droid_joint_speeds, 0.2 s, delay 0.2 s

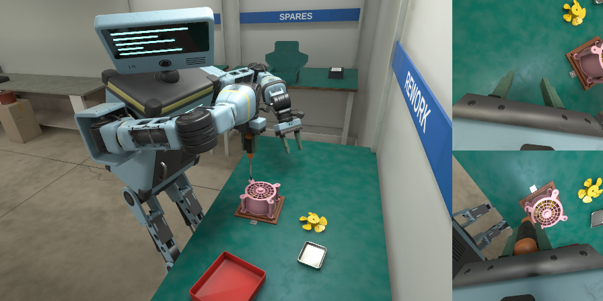R joints 122 -4 -88 96 -79 93 14, 344 102 226, 1 -4 -100, 100 -4 1, 30. L joints 95 87 -85 132 -109 55 23, 418 340 126, 43 -22 -87, -46 -89 0, 55. Torso joints 449. Base. Camera 853 -707 751, -53 69 -49, 81 58 -6

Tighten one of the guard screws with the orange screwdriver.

[0.10, 0.03, -0.10, 0.02, 0.12, -0.18, 2.14, 1.00, 0.00, 0.00, 0.00, 0.00, 0.00, 0.00, 0.00, 0.50, 0.000, 0.000, 0.000, 0.00]
